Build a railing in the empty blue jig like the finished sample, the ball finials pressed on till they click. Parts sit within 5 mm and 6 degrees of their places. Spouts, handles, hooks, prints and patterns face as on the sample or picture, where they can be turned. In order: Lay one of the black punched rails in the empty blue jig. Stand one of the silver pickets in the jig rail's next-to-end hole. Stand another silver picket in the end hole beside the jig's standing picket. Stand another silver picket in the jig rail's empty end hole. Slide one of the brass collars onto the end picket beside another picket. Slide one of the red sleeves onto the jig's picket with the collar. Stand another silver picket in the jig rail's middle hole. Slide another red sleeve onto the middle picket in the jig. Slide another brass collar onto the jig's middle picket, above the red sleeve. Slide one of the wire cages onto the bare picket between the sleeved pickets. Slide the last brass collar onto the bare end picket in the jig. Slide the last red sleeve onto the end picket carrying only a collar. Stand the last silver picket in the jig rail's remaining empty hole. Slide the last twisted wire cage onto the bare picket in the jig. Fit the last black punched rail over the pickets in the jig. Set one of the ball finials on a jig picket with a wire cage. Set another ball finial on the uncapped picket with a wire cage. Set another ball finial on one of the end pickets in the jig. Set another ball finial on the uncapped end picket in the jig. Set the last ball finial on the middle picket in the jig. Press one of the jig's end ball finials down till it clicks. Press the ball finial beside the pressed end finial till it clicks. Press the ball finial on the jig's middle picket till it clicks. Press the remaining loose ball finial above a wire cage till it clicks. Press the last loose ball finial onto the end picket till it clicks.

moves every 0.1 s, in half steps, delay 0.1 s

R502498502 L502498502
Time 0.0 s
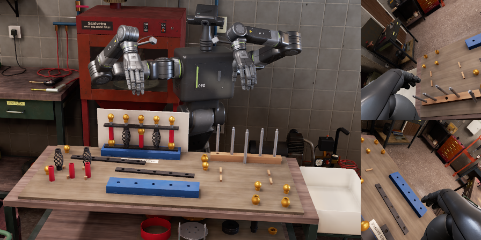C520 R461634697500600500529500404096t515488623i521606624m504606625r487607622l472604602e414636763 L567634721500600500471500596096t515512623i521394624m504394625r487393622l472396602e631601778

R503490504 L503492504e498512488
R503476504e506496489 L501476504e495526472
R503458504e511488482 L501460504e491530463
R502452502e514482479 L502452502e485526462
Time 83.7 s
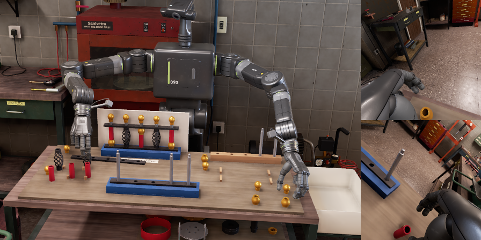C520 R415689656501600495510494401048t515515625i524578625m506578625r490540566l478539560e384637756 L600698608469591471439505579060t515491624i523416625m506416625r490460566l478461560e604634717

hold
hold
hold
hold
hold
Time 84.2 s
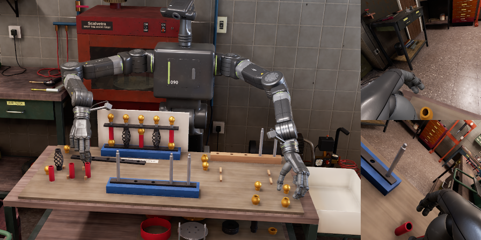C520 R415690656501600495510494401048t515515625i524578625m506578625r490540566l478539560e384637756 L600698608469591471439504579060t515491624i523416625m506416625r490460566l478461560e604634717

hold
L502496503
hold
hold
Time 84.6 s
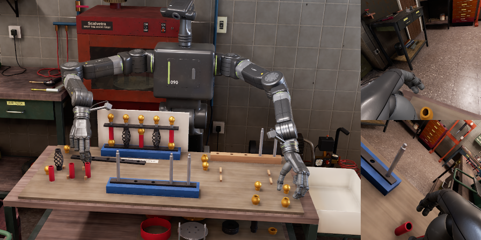C520 R415690656501600495510495401048t515515625i524578625m506578625r490540566l478539560e384637756 L600698608469591471439504579060t515491624i523416625m506416625r490460566l478461560e604634717

hold
R504510502t500503500i500497500m500497500 L500512504t500496500i500503500m500503500
R504524502t500506500i500495500m500495500 L499526506t500494500i500505500m500505500
R506538501i500495500m500495500 L500540507m500505500
R506542501t500505500i500495500m500495500 L499542506t500496500i500505500m500505500
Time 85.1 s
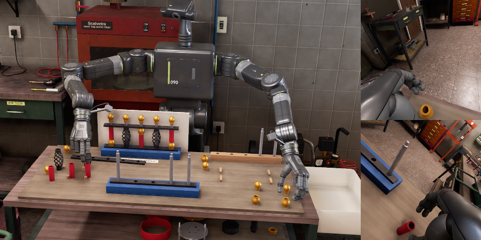C520 R415694656500600495510495401039t515520625i524574625m506574625r490540566l478539560e384638756 L600702608469591471439504579051t515486624i523420625m506420625r490460566l478461560e603636717

R506538501t500505500i500495500m500495500 L500538507t500496500i500505500m500505500
R504530502t500505500i500495500m500495500 L499530506t500496500i500505500m500505500
R502516503t500505500i500495500m500495500 L500516504t500496500i500505500m500505500
R502506503t500505500i500495500m500495500 Lt500496500i500505500m500505500
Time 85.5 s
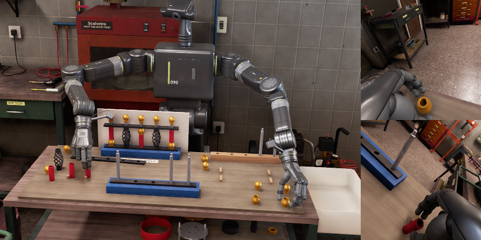C520 R416701656501600495510495401027t515526625i524568625m506568625r490540566l478539560e385641755 L600709609469591471439504579040t515481625i523426625m506426625r490460566l478461560e602640717

Rt500506500i500495500m500495500 Lt500496500i500505500m500505500
Rt500506500i500495500m500495500 L500496504t500496500i500505500m500505500
Rt500506500i500495500m500495500 Lt500495500i500505500m500505500
Rt500506500i500495500m500495500 Lt500495500i500505500m500505500
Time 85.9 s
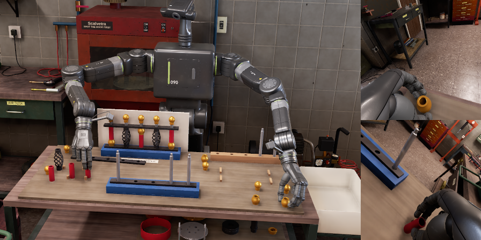C520 R416701656501600495510495401015t515532625i524561626m506561626r490540566l478539560e385641755 L600709609469591471439505579028t515476625i523433626m506433626r490460566l478461560e602640717

Rt500501500i500495500m500499500 Lt500495500i500505500m500505500
Rt500505498i499498499m500498498 Lt500500499i500501500m500505500
Rt500510497i499497499m500496498r500500498l501501498 Lt500496499i500502499m500501499
Rt501514496m500495498r500500497 Lt501491498i500504499m500502498r500500498l501500498
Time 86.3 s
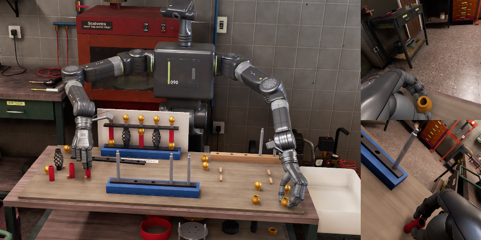C520 R416701656501600495510495401013t515532625i524560626m506561625r490540566l479539559e385641755 L600709609469591471439504579026t515476624i524435626m506436626r490460566l478461560e602640717

Rt501510497l501500497 Lt501489498r500500497
Ri499496498r500500497l500500497 Lm500503499l501500497
Ri499495498r500500497 Li499505498r500500497l501500497
Rr500500497l500500498 L499488503t501492498r500500497
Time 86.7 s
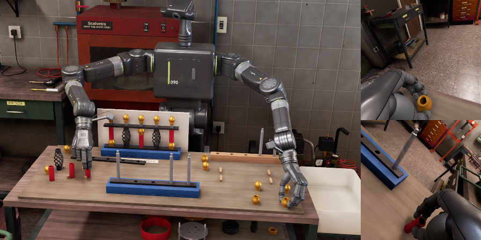C520 R416701656501600495510495401013t515533625i524561625m506561626r490540562l479540556e385641755 L600709609469591471439504579024t515474624i524435626m506435625r490460563l479461557e602640717

Rr500500497l501501498 L499472503r500500497l500500498
Rt501510497l501501498 L492450505500502500500i499505499r500500497l500500498
Rm500494498r500501497l500501498 L476432508500504500500
Rl500500498 L456420513500508500500m500504499r500499497l500499498
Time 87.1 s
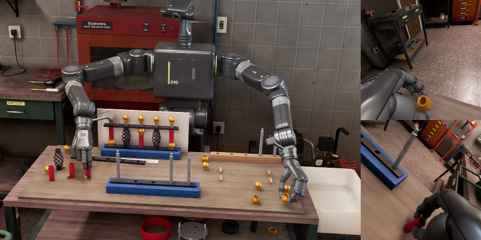C520 R416701656501600495510495401012t515533625i524561625m506561626r490540559l479541553e385641755 L599702609469591472440504580024t515474624i524434625m506435625r490460559l479461554e605635718

Rt501511497l500501498 L435416517500512500500t501491498i499506498l500499498
Rm500494497r499501499 L418416520500516500500t501489498i499507498m500505498
Ri499495498l500501499 L406418523500518500500r499499498l500499499
L402424524500520500500l500499499
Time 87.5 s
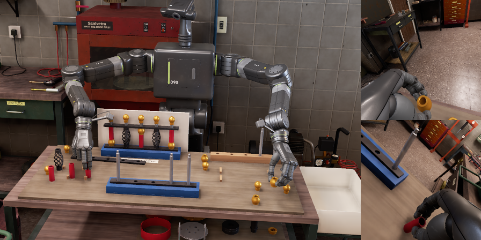C520 R416701656501600495510495401012t516533625i524560625m506561625r490541557l479542551e385641755 L584687612467591474448505585023t515474624i524435625m506436625r490459557l479460552e608624720

Rr500501499 L400430525500522500500r499499499e491456501
Rt501512497 L397432524501524502500t502488497r500498499l500499499
Rt501512496r500501499 L397436524501524502500
Rt501513496i499495499 L395438525500524500500
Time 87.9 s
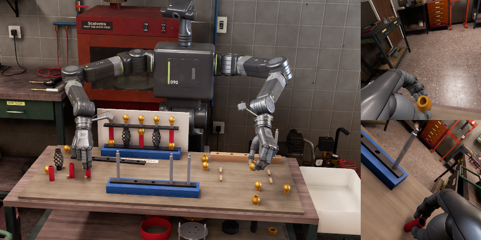C520 R416701656501600495510495401012t516533625i524560625m506561625r490542556l478542551e385641755 L565674617463591480461504592023t515474624i524435625m506436625r490457556l478458551e606617720

L394442526500524500500e474474493
L391446525498524501500e465474486
L391452525501524502500e461476487
L389458527501522502500e456476485
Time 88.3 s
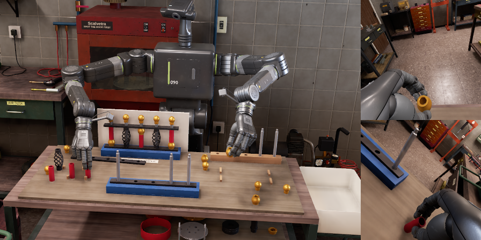C520 R416701656501600495510495401012t516534625i524561625m506561625r490543556l478542551e385641755 L542663622460591487477504597023t515474624i524435625m506436625r490457556l478458551e601612718

L389466527500520500500
L394480526498516501500
L408494522498512501500
L431510517
